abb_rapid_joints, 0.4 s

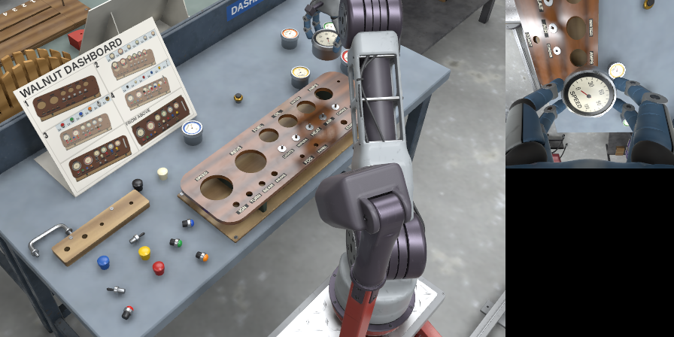R joints 42 46 59 -1 75 -42, 787 -474 220, -1 -1 -100, 100 0 -1, 71, tips 19 -45 146, 18 42 146, -18 43 147, -18 -46 146. Torso joints 441. Base. Camera -2 627 1184, 47 -48 -74, -72 -69 0
MoveAbsJ [42.0,45.6,59.4,-0.9,75.3,-41.9], vmax, fine, tool0;
g_MoveTo 70.8;
Set_thumb [18.8,-44.7,146.4];
Set_index [18.4,42.1,146.3];
Set_middle [-18.4,43.3,146.6];
Set_ring [-18.4,-46.1,146.2];
Set_torso [441.4];
Set_base [0.0,0.0,0.0];

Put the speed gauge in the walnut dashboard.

MoveAbsJ [32.5,42.4,64.0,-0.7,74.0,-26.8], vmax, fine, tool0;
g_MoveTo 55.9;
Set_thumb [18.4,-27.9,144.3];
Set_index [18.4,14.7,141.2];
Set_middle [-18.4,15.5,142.2];
Set_ring [-18.4,-17.4,141.9];
